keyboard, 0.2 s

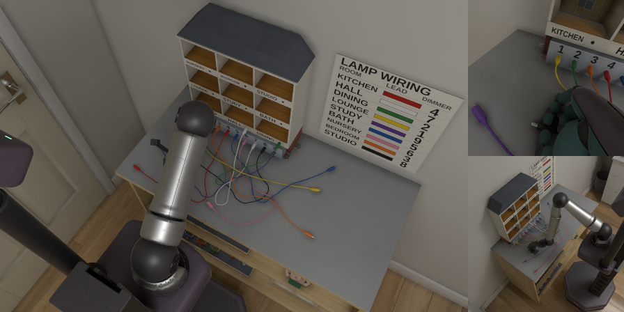R -262 1330 829, -32 92 22, 57 0 82, 0, tips 18 35 106, 20 56 108, 7 45 63, -10 42 56, -22 41 51. Base. Camera 1327, -4 85 52, 100 5 0

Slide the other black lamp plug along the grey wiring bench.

> x1 thumb 0 -6 3 index -1 6 4 little 0 1 0
